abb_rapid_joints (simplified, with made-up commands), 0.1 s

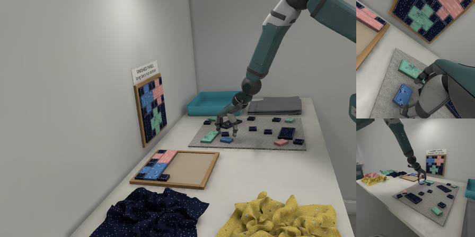R joints 42 45 110 -12 0, 490 -367 49, 0 0 -100, 74 -67 0, 37, tips 15 11 124, 15 82 125, 6 44 74. Torso joints 664. Base. Camera 685 837 518, 0 -95 -30, -99 3 -10
MoveAbsJ [42.0,44.9,109.8,-11.8,0.1], v10, fine, tool0;
g_MoveTo 37.1;
Set_thumb [15.2,10.8,124.4];
Set_index [14.9,82.2,125.0];
Set_middle [6.2,43.6,74.5];
Set_torso [663.7];
Set_base [0.0,0.0,0.0];

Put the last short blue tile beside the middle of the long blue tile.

MoveAbsJ [42.5,44.9,109.8,-11.9,-0.4], v50, fine, tool0;
g_MoveTo 37.4;
Set_thumb [14.6,11.0,124.4];
Set_index [14.9,82.4,125.0];
Set_middle [6.2,43.6,74.2];
